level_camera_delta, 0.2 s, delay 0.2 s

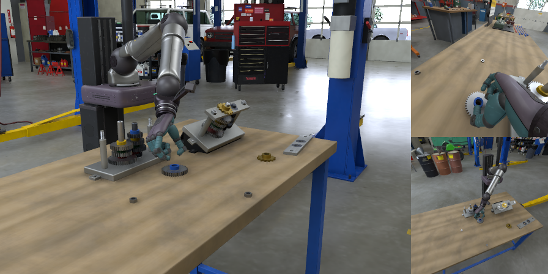R -85 357 1057, 40 88 -27, -57 0 -83, 23, tips 16 21 107, 16 73 108, 6 44 74, -10 40 66, -21 39 60. Base. Camera 1256, 0 27 96, 100 0 0

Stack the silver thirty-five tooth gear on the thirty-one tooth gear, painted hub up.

R500512500499500500501t500500500i500500500m500500499r500500500l501500499 B500500500
